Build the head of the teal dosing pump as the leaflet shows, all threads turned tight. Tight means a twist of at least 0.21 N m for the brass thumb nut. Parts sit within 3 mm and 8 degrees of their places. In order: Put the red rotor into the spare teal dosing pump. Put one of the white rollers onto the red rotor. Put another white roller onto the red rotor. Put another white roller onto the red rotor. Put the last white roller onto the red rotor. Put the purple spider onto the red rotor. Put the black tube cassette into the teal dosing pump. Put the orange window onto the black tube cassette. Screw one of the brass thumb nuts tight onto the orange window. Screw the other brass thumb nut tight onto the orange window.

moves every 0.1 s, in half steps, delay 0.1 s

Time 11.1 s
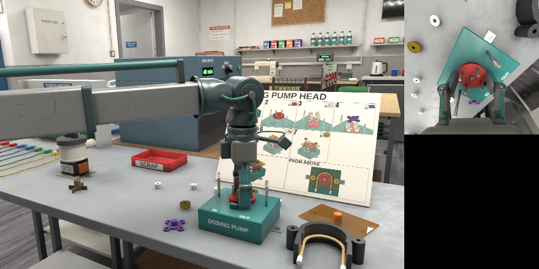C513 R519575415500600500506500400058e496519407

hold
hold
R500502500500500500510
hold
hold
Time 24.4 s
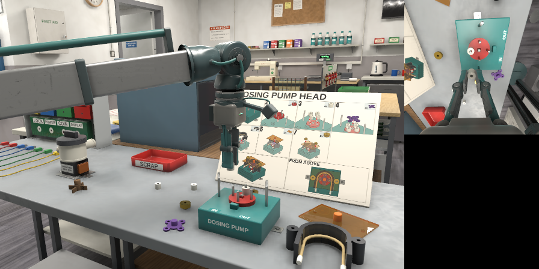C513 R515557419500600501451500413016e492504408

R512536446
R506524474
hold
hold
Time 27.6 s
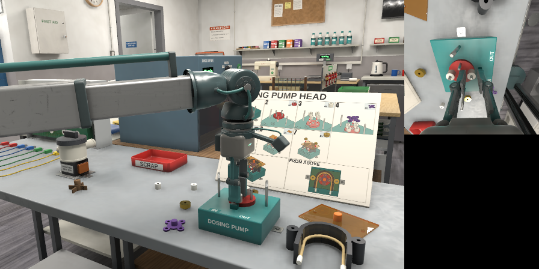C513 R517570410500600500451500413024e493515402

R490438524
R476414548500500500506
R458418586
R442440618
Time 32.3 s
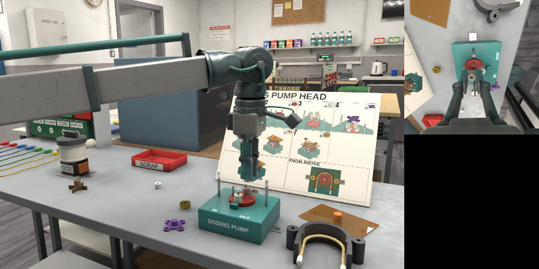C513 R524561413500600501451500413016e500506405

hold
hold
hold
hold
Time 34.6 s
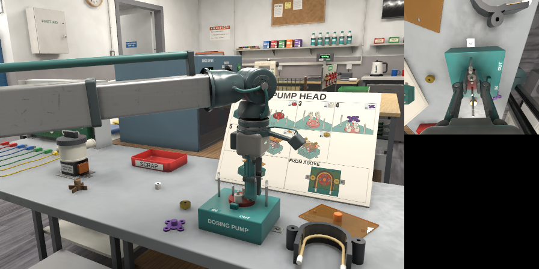C513 R525570411500600500451500413016e501515404

R500504500498500500508
hold
R500500500500500500500
hold
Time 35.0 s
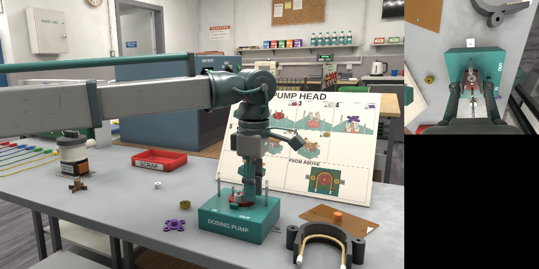C513 R525571412500600499451500413024e501515404

R498488502
R494472506
R476442522
R454416540500500500506
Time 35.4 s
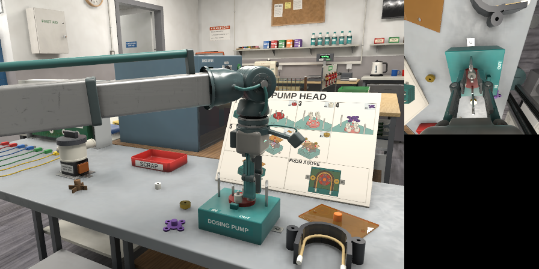C513 R525568412500600500451500413024e501514404

R424418566
R400434586
R384462602
R378482608
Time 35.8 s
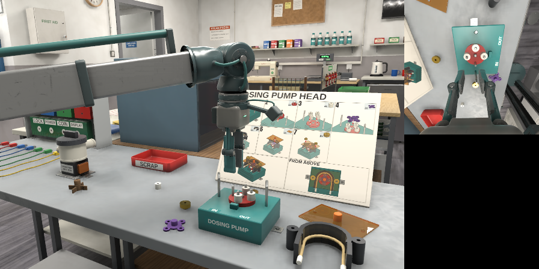C513 R511556424500600500451500413030e488502415

R374494610
R374502610
R374514610
R374532608
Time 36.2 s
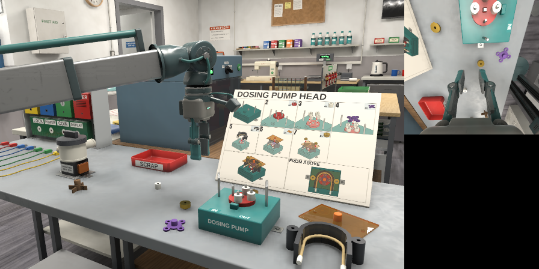C513 R494555440500600499451500413030e474502426

R378560606
R384584600
R394600594
R404602584
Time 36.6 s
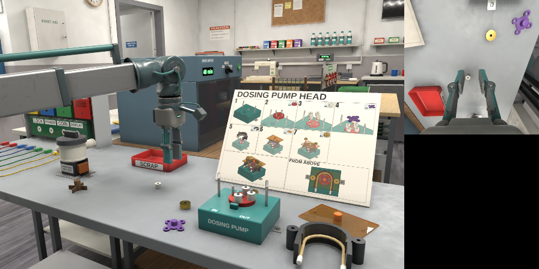C513 R474567458500600499451499413030e453512444

R428582562
R452558540
R476530520
hold
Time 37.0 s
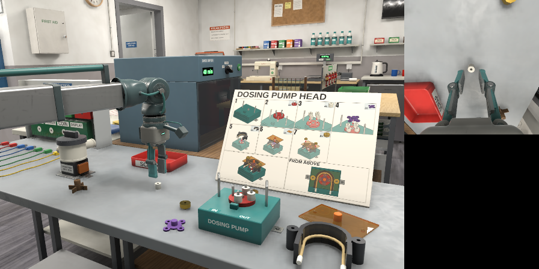C513 R464578467500600499451500413030e445521451

hold
hold
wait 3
R500508500
R500518500
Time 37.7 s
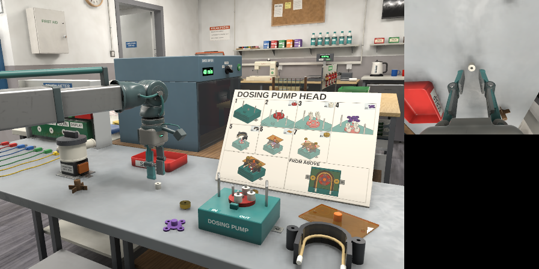C513 R464578467500600500451500413030e445522451

R500532500
R500540500
R500536500
R500524500500500500470
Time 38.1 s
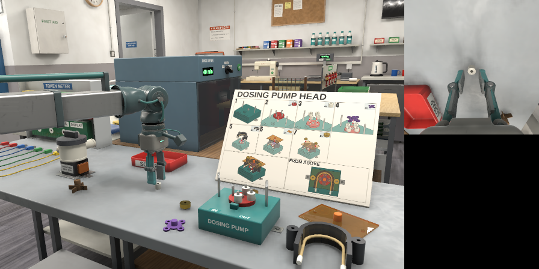C513 R464584467500600500451500413030e445526451

R500512500
hold
hold
hold
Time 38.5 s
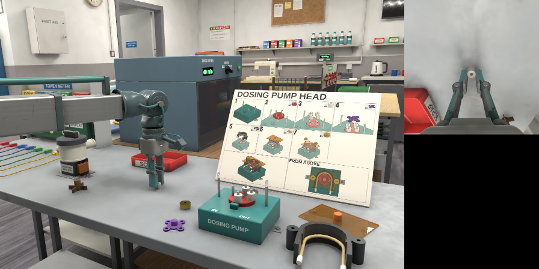C513 R464585467500600500451500413016e445527451

hold
hold
R502492498
R506476494
R520444480
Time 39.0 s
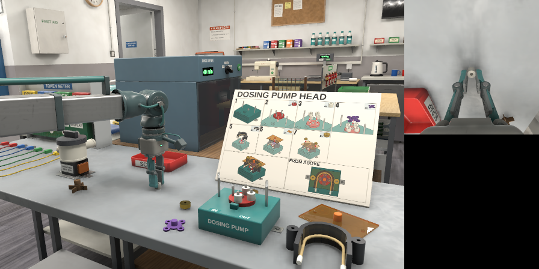C513 R464585467500600500451500413016e445527451

R538414464
R562394442
R580388424
R594388412
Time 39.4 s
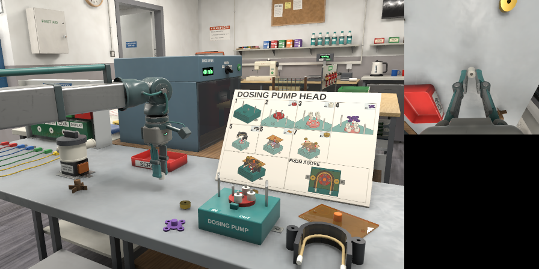C513 R470572461500600500451500413016e452514444

R600394404
R606416400
R610440394
R614466390
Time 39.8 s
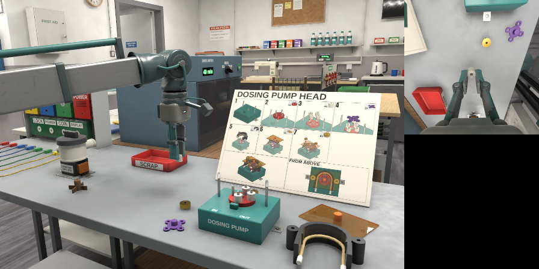C513 R483557448500600500451500413016e463504435

R616484388
R614498390
R608510396
R590532414
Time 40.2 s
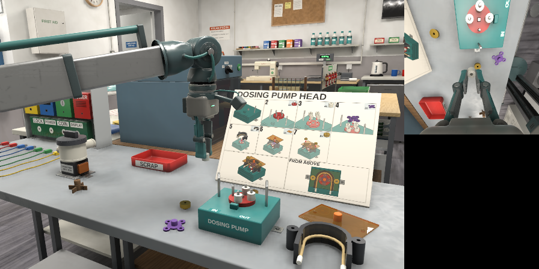C513 R503553429500600500451500413016e483500417

R568550436
R540554462
R520546480
R506528494
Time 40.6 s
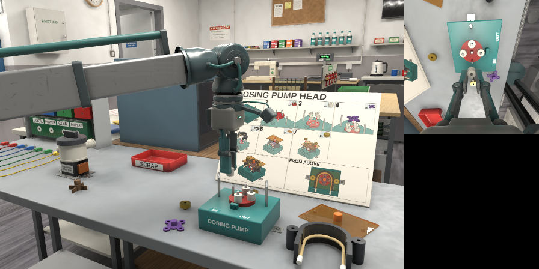C513 R513560418500600500451500413016e490506410

R502516498
hold
hold
hold
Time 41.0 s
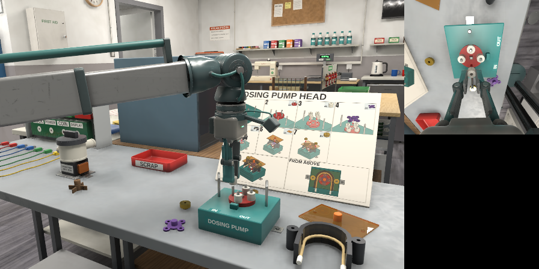C513 R514563418500600500451500413016e491508410

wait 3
R500504502
R500508502
R500512502
R500514500
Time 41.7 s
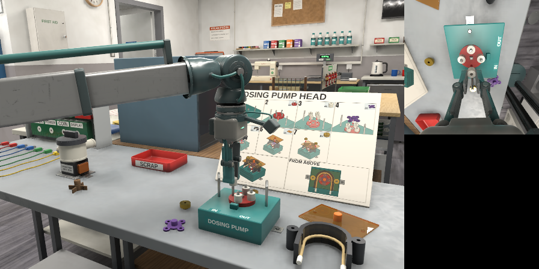C513 R514564418500600500451500413016e491509410

R500514500
R500514500
R500514500
R500514500
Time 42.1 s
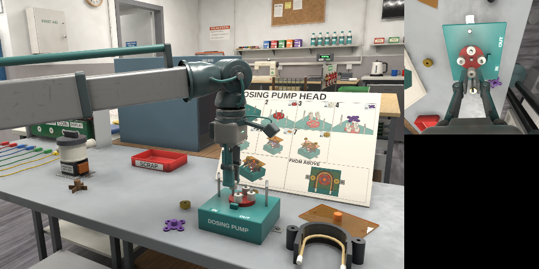C513 R514566418500600500451500413016e491511410

R500516500
R500516500
R500516500
R500516500
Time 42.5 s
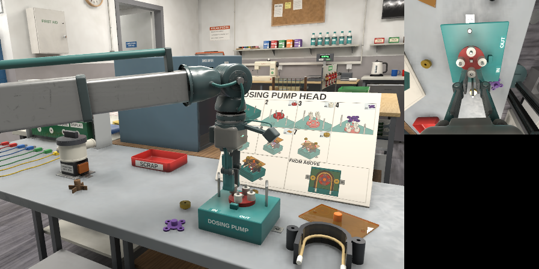C513 R514569418500600500451500413016e491513410

R500514500
R500512500
hold
hold
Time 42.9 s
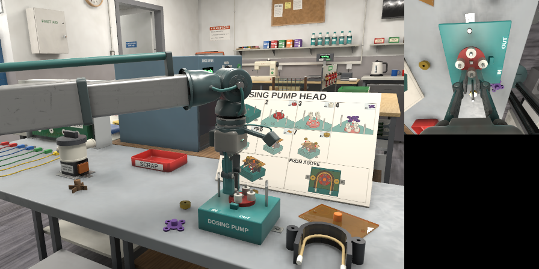C513 R514570418500600500451500413016e491515410

R500504500500500500510
R500504500500500500508
hold
hold
R500498500
